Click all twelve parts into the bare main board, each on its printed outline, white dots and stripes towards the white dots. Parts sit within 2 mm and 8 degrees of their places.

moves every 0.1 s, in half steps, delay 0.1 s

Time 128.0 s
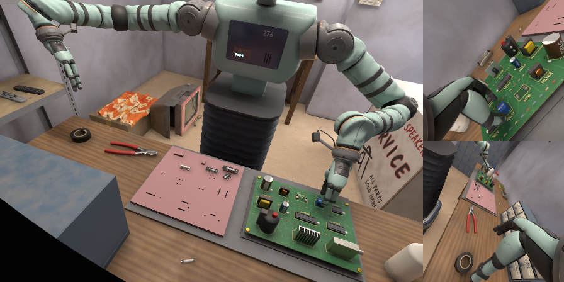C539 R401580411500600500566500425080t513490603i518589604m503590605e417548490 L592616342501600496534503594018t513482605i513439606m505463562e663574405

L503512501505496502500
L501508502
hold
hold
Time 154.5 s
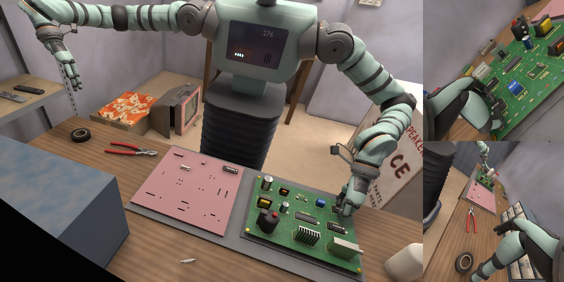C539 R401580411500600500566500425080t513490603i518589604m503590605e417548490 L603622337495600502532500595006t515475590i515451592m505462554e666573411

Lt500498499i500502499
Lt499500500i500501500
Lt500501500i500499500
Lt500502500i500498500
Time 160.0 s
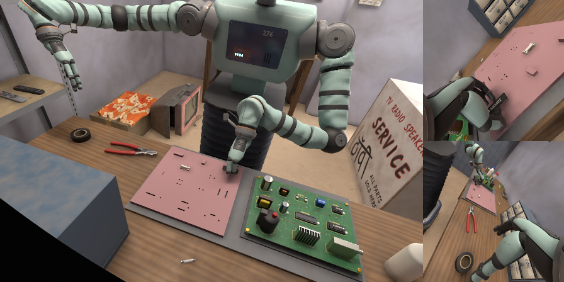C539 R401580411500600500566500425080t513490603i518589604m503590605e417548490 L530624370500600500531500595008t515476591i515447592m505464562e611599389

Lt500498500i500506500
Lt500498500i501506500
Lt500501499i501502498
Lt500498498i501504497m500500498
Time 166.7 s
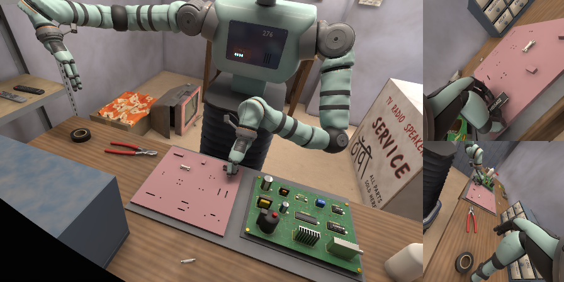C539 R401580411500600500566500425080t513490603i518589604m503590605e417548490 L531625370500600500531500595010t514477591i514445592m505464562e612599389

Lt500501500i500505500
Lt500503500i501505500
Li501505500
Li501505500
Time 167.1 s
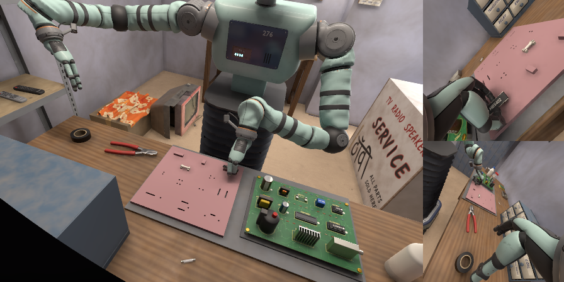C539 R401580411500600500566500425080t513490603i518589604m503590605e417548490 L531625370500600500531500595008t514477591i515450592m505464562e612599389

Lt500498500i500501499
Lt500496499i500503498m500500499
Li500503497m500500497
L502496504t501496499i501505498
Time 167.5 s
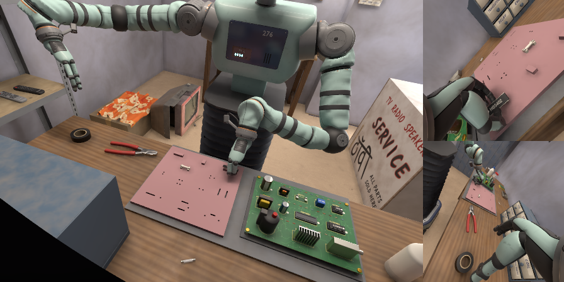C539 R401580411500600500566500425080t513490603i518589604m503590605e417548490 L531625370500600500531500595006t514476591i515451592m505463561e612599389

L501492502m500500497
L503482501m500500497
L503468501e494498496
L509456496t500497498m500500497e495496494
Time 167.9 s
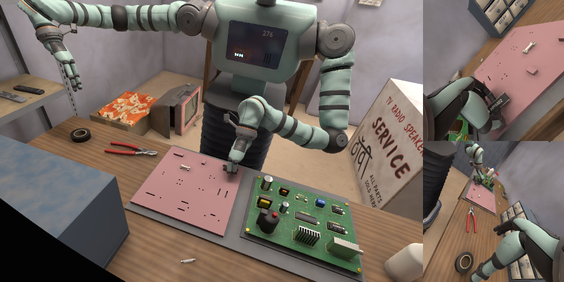C539 R401580411500600500566500425080t513490603i518589604m503590605e417548490 L531623370500600500531500595005t515475591i516452592m506463557e611599389

L520446486e501496493
L539446471e519490488
L559452453e546478479
L578462437e573464477
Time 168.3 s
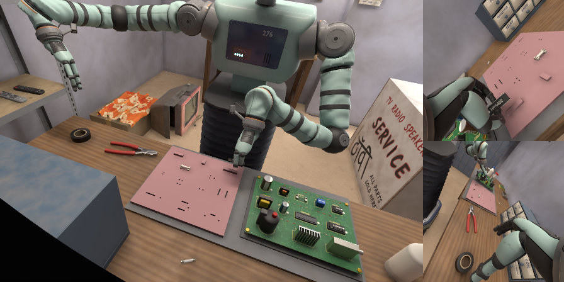C539 R401580411500600500566500425080t513490603i518589604m503590605e417548490 L537612366499600500531500595005t515475591i516452592m506463555e616596386

L592476425e595452480
L600490419
L603502415
L598510418
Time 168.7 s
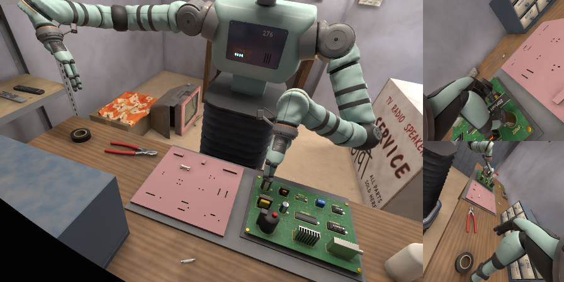C539 R401580411500600500566500425080t513490603i518589604m503590605e417548490 L554608351499600500532500595005t515475591i516452592m506463555e632588384

L592520425
L578526437
L559530453
L537530471
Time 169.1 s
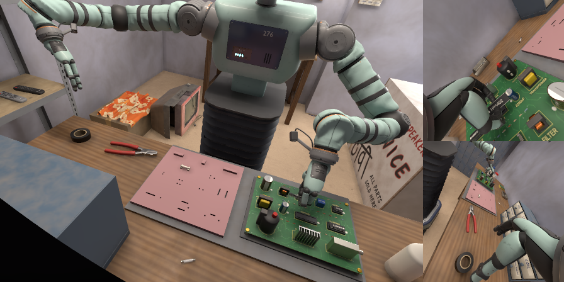C539 R401580411500600500566500425080t513490603i518589604m503590605e417548490 L575614333499600500532500595005t515475591i516452592m506463555e650578389

L518526487
L507518496
L503510501
L501504502
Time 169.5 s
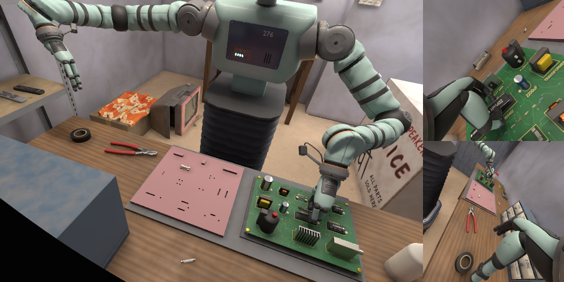C539 R401580411500600500566500425080t513490603i518589604m503590605e417548490 L579619330500600500531500595005t515475591i516452592m506463555e650579391

hold
hold
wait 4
L503498501501500502500
L503500501504498504500t499496497i500503499m500499499
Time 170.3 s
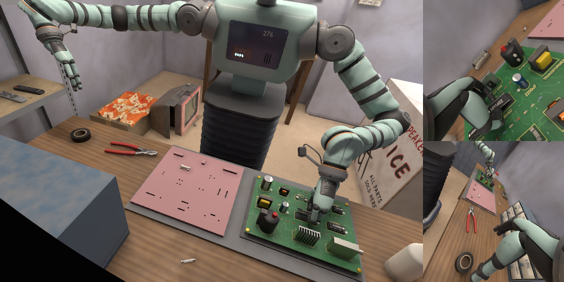C539 R401580411500600500566500425080t513490603i518589604m503590605e417548490 L579620330499600500531500595005t515475591i516452592m506463555e650579391

L502504499507498505500
L501506497508498507500
L502506499
L503506501503500501500
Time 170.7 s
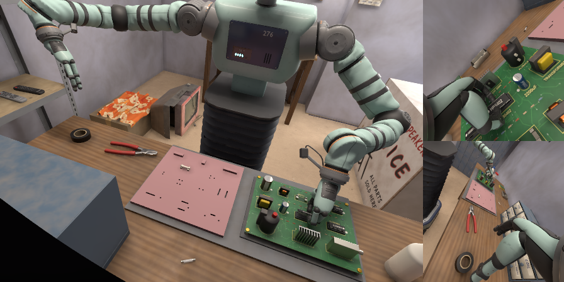C539 R401580411500600500566500425080t513490603i518589604m503590605e417548490 L578621330495600505530497595005t514475591i515452592m506462554e650579391

L501504502
hold
hold
Lt500498499i500503499
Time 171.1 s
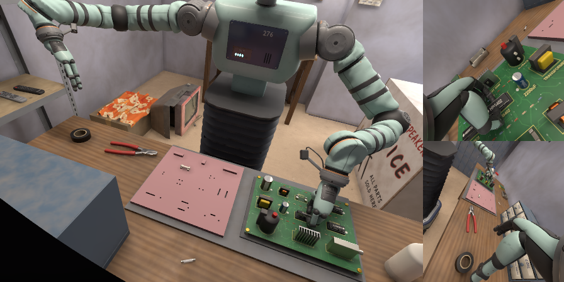C539 R401580411500600500566500425080t513490603i518589604m503590605e417548490 L578622330495600506530496595005t514475590i515451592m506462554e650579391

L503498501t500499500i500501500
Lt500501500i500499500
Lt500502500
L503494501t500502500i500498500
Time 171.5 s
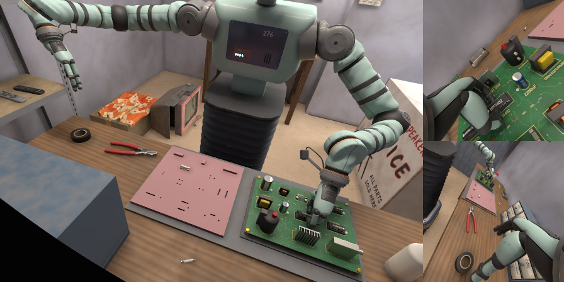C539 R401580411500600500566500425080t513490603i518589604m503590605e417548490 L578622330495600506530496595006t514475591i515450593m506462554e650579391

L501488502t500503500i500497500
L494476505t500505500i499493499m500500502
L481466512499500503500t500502500m500501504
L457460521500500504500t500499500m500500505
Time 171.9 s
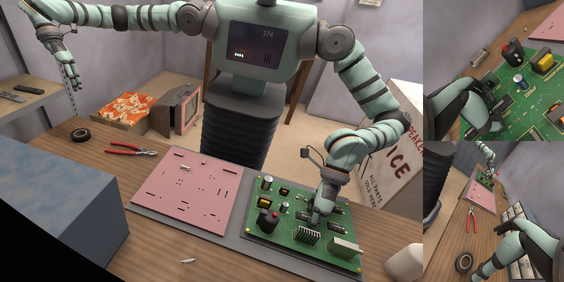C539 R401580411500600500566500425080t513490603i518589604m503590605e417548490 L577619330495600506530496595013t513480591i515445592m506463555e650578389

L434460533501500506500t501498500i500499500m500500505
L412468544502500508500m500500504
L396480552502500508500
L387490556502500508500m500500502
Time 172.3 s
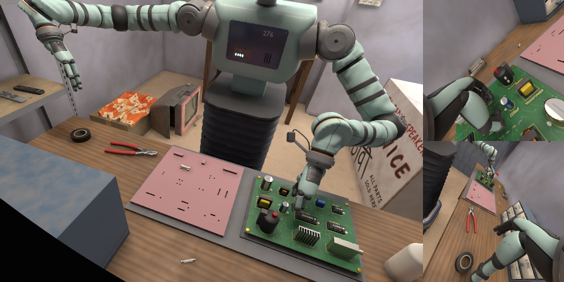C539 R401580411500600500566500425080t513490603i518589604m503590605e417548490 L561612338490599506530497595012t514478591i514443592m506463561e638584384

L385494557500500509500
L385496560500500509500
L385498560503502510500
L386498559503502510500
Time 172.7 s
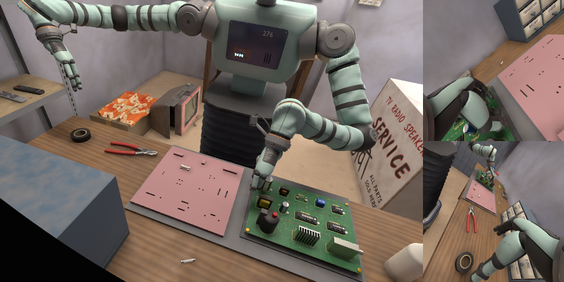C539 R401580411500600500566500425080t513490603i518589604m503590605e417548490 L538611349485599506530498595012t514478591i514443592m506463562e622590382

L387500556500500509500
L387506556500500509500e401510511
L393512555501500511500e411504513
L410518547500500509500e429502515
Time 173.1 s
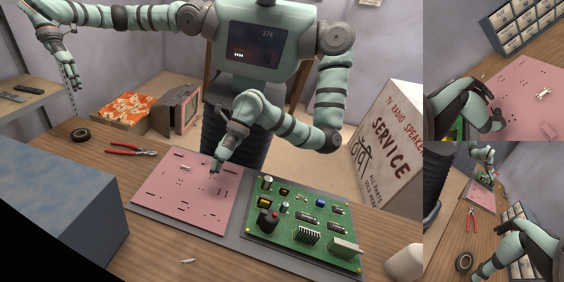C539 R401580411500600500566500425080t513490603i518589604m503590605e417548490 L509613363479597508530499595012t514478591i514443592m506463562e594595385

L429522537502500508500e446500513
L456520524
L479518511500502504500
L494512505
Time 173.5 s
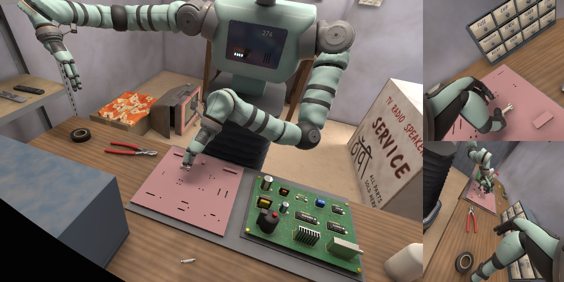C539 R401580411500600500566500425080t513490603i518589604m503590605e417548490 L495617369475596508530500595012t514478591i514443592m506463562e586595387

L501504502
hold
L503498501
hold
hold
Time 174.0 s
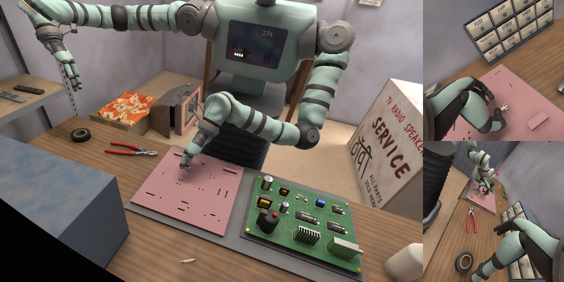C539 R401580411500600500566500425080t513490603i518589604m503590605e417548490 L494619370474596508531500595012t514478591i514443592m506463562e586596387

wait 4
L503500501i500501500
L503504501t500496498i501505498m500500499
L503510501500498500500t500498500i500502500m500501500
L503516501t500497499i500503499
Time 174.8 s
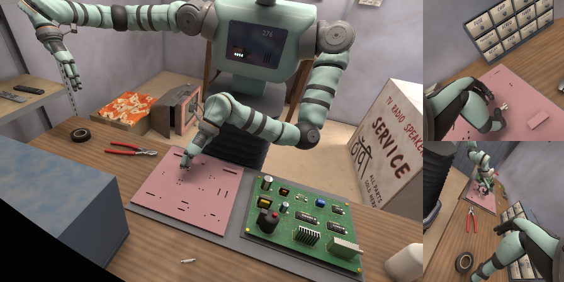C539 R401580411500600500566500425080t513490603i518589604m503590605e417548490 L494620370474596508531500595009t514476590i515446591m506463562e587596388

L503520501t501492497i501508497m500500498
L503520501t500501500i500501500m499500500
L500514500t500497499i500504499m500500499
L500506500t499503502i499496502m500500501
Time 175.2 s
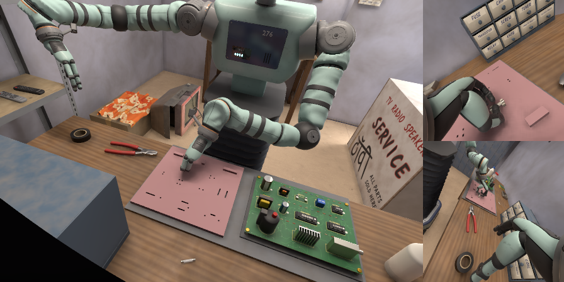C539 R401580411500600500566500425080t513490603i518589604m503590605e417548490 L494624370474596508530500595002t515472588i515450590m505464561e587596388

L503500501t500502502
hold
hold
Lt500497500i500503500
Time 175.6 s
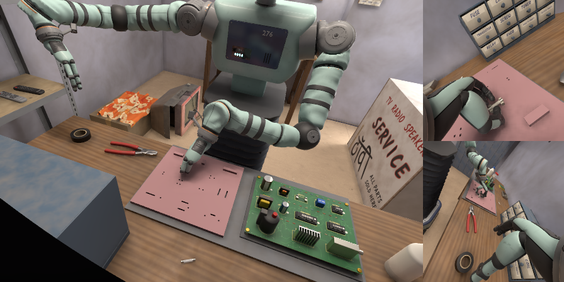C539 R401580411500600500566500425080t513490603i518589604m503590605e417548490 L494626370474596508530500595007t515475591i515447592m505464562e587596388

Lt500494500i501505500
hold
Li501505500
Lt500498500i500505500
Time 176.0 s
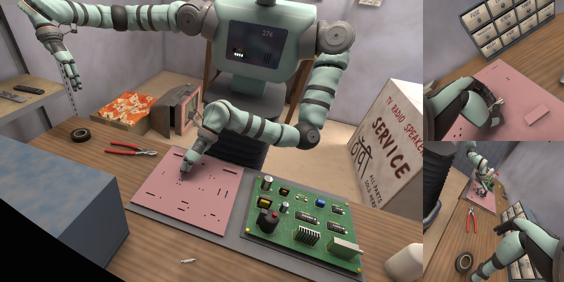C539 R401580411500600500566500425080t513490603i518589604m503590605e417548490 L494626370474596508530500595000t515469591i516452592m505464562e587596388

Lt500498500i500505500
Lt500501499i500501499
Lt500499498i500502498m500500499
Lt501498498i501503498m500500497
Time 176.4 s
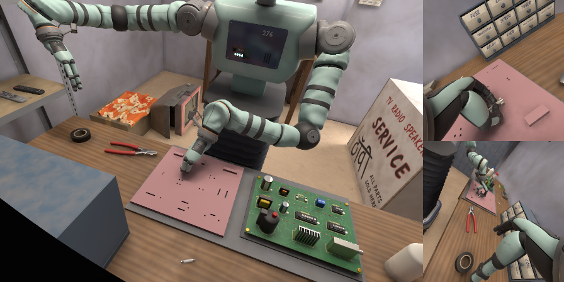C539 R401580411500600500566500425080t513490603i518589604m503590605e417548490 L494626370474596508530500595000t515469590i516454591m505464562e587596388

L501494502t501496498
L501488502t500497499m500500497
L503474501m500500497
L507462501i500503499e496494491
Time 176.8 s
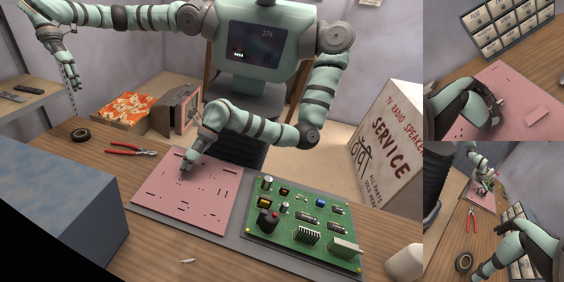C539 R401580411500600500566500425080t513490603i518589604m503590605e417548490 L494623370474596508530500595000t515469590i516454591m505464558e587596388

L519452497t500498499i500502499m500500498
L534450492
L561456483
L587466477t500497499i500503498e568502488
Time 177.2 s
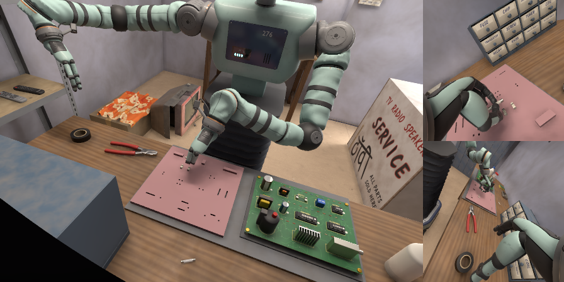C539 R401580411500600500566500425080t513490603i518589604m503590605e417548490 L502614368473596508530500595000t515469590i516454592m505463556e592597387

L608480471m500499499e595498489
L622490466i501504498e614494495
L628496465e623486501
L629498467m500500499e629474507
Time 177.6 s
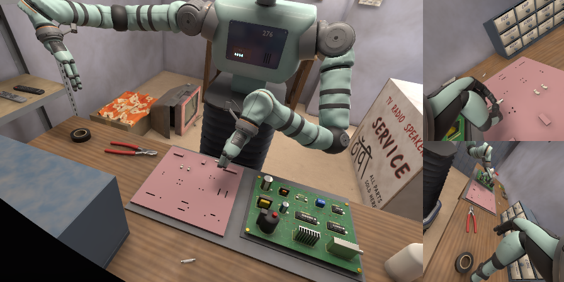C539 R401580411500600500566500425080t513490603i518589604m503590605e417548490 L527611361473596508530501595000t515469590i516455592m505463555e616595386

L630500464
L630500464
L628500465
L626500466
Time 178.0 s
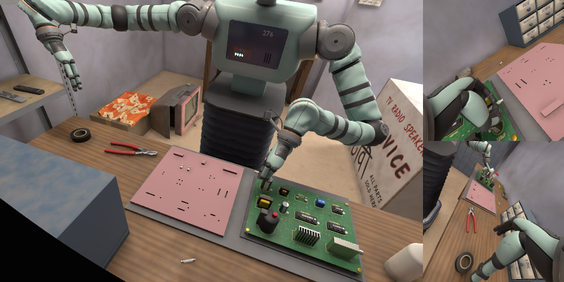C539 R401580411500600500566500425080t513490603i518589604m503590605e417548490 L555611353473596508531500595000t515469590i516455592m506463554e644585391

L618508468
L603516473
L577522480
L551524486499500498500
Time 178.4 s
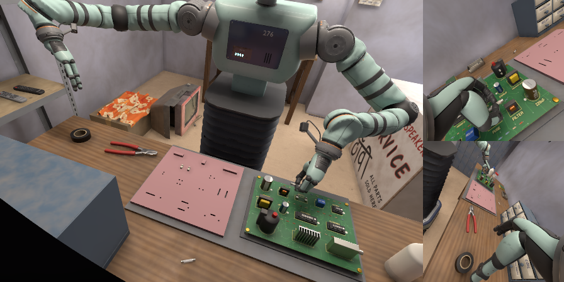C539 R401580411500600500566500425080t513490603i518589604m503590605e417548490 L577614347473596508531500595000t515469590i516455592m506463554e662573400

L528522493
L513520498t501497499
L503512501i500503499
L501506502t501498499i500502499m500500501
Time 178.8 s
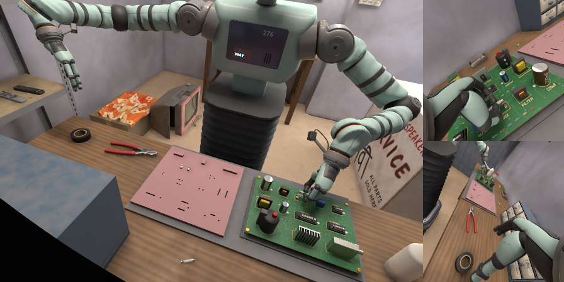C539 R401580411500600500566500425080t513490603i518589604m503590605e417548490 L580619346474596508531500595000t515469590i516455592m506463554e663573403

Lt500498499m500500502
hold
hold
hold
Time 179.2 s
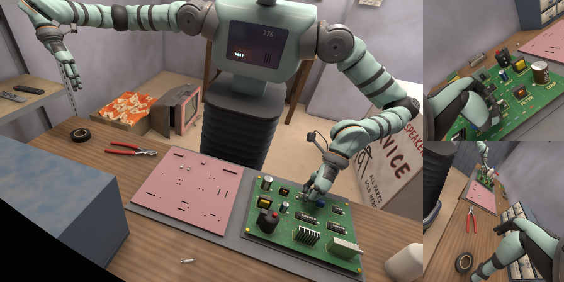C539 R401580411500600500566500425080t513490603i518589604m503590605e417548490 L580619346474596508531500595000t515469590i516455592m506463556e663573403

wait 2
L501498502501502502500
L501500502502502504500
L502504499503502505500
L502506499502502508500
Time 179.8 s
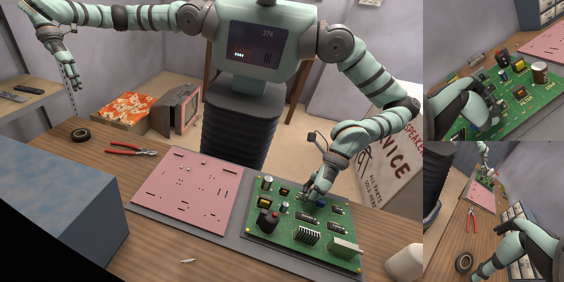C539 R401580411500600500566500425080t513490603i518589604m503590605e417548490 L580620346473596509532500595000t515469590i516455592m506463556e663573403

L500506500501502506500
L501506502
L501504502
hold
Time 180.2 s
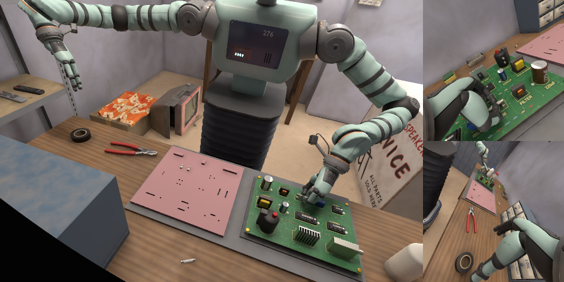C539 R401580411500600500566500425080t513490603i518589604m503590605e417548490 L580622346470595510533500595000t515469590i516455592m506463556e663573404

hold
Lt500499500m500500501
Li500501500
Lt500501500i500499500m500500499
Lt500502500i500498500m500500499
Lt500503500i500498500
Lt500503500i500497500
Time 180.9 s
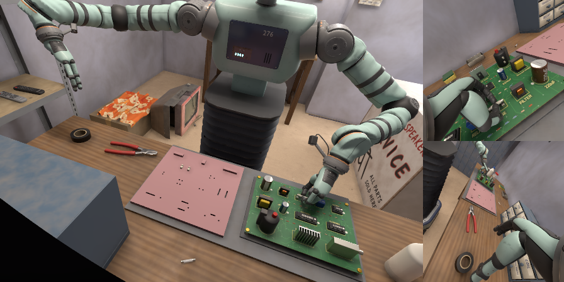C539 R401580411500600500566500425080t513490603i518589604m503590605e417548490 L580622346470595510533500595000t515470590i516454592m506463556e663573404

Lt500504500i499494500m500500501
Lt500502500m500500504
Lm500500505
Lt500501500
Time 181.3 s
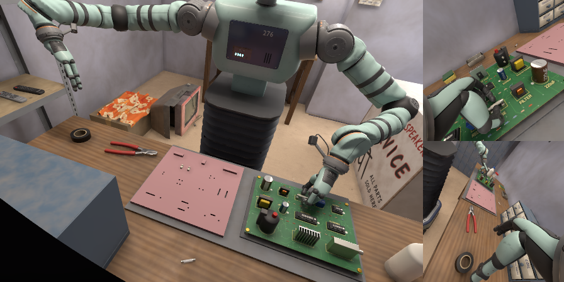C539 R401580411500600500566500425080t513490603i518589604m503590605e417548490 L580622346470595510533500595005t515473590i515448592m506463557e663574404

Lm500500503
hold
hold
L501494502
L501490502
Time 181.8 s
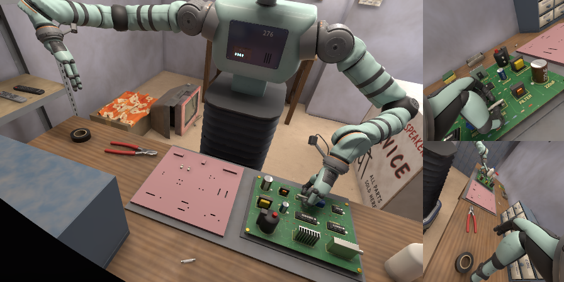C539 R401580411500600500566500425080t513490603i518589604m503590605e417548490 L580622346470595510533500595007t515474590i515447592m506463562e663573404

L503480501
L503472501
L503470501
L501472502
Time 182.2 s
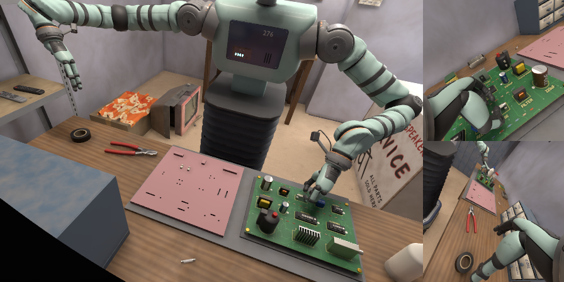C539 R401580411500600500566500425080t513490603i518589604m503590605e417548490 L580617346470595510533500595007t515474590i515447592m506463562e664570403

L501478502
L501486502
hold
L503496501
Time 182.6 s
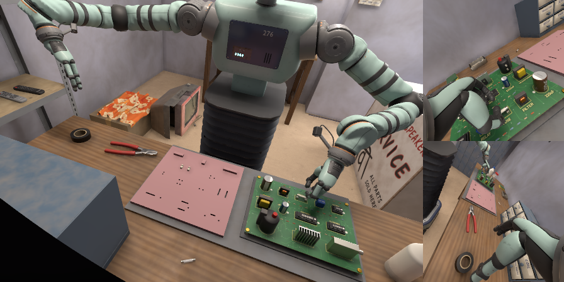C539 R401580411500600500566500425080t513490603i518589604m503590605e417548490 L580614346470595510533500595007t515474590i515447592m506463562e665569402

hold
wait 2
Lt510495502i500496502m499501504
Lt529482499i497470507m498492526
Lt538467490i501448500m496457543
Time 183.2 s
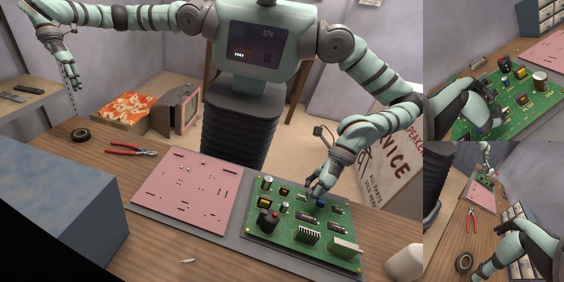C539 R401580411500600500566500425080t513490603i518589604m503590605e417548490 L580614346470595510533500595006t527469593i514438597m505464571e665568402

Lt529456478i507446489m498419525
Lt507455471i507463483m500421498
Lt493468478i507483488
Lt489483488i503497497m501484489
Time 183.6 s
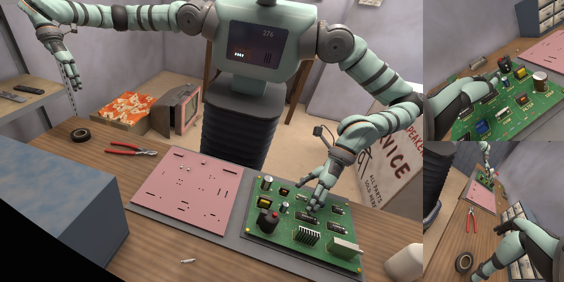C539 R401580411500600500566500425080t513490603i518589604m503590605e417548490 L580614346470595510533500595027t557423568i519383585m503383597e665568402

Lt493497500i499509508m500499499
Lt497511507i493533521m500536515
Lt492524511i493560521m500575502
Lt483534507i496561512m502578471
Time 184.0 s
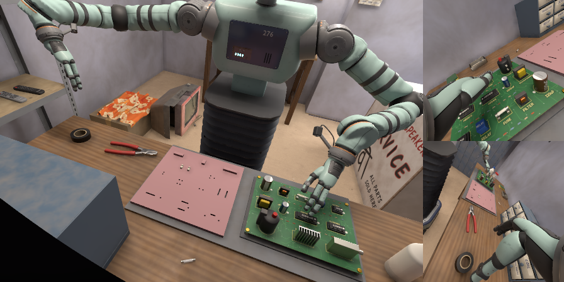C539 R401580411500600500566500425080t513490603i518589604m503590605e417548490 L580614346470595510533500595007t546420568i516402600m503399603e665568402

Lt476536498i500545500m502547461
Lt481526495i501523497
Li500508498m500503491
Lt494507498i500503499m501501495
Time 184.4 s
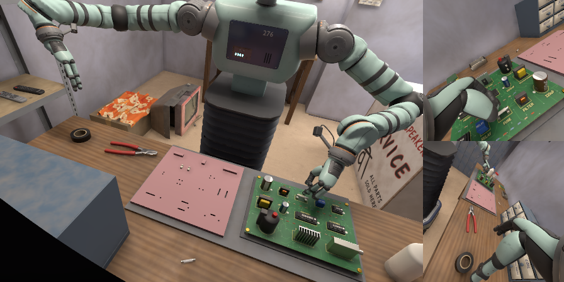C539 R401580411500600500566500425080t513490603i518589604m503590605e417548490 L580614346470595510533500595000t521460569i514457605m505463567e665568402

Li501504499m501500496
L500496500499500498500t498502499i500502500
L501494502499500494500
L499490503495500485500
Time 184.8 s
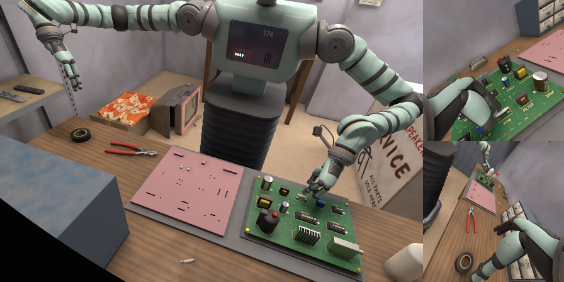C539 R401580411500600500566500425080t513490603i518589604m503590605e417548490 L580614346472595510533500594000t518463568i515461604m506463563e664568401

L499488503490500476500
L499492503489500470500
L499498503490500467500
L499506503492500475500
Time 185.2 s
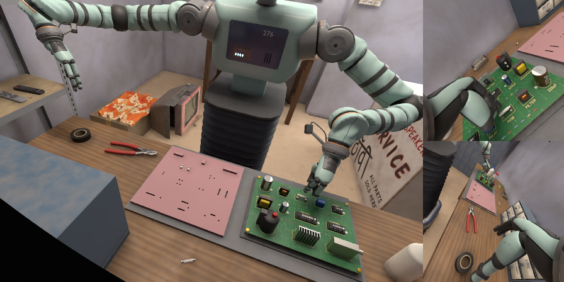C539 R401580411500600500566500425080t513490603i518589604m503590605e417548490 L580613346493600503533500595000t518463567i515461604m506463563e660570395

L499510503495500485500
L501512502496500493500
L503512501
L503508501
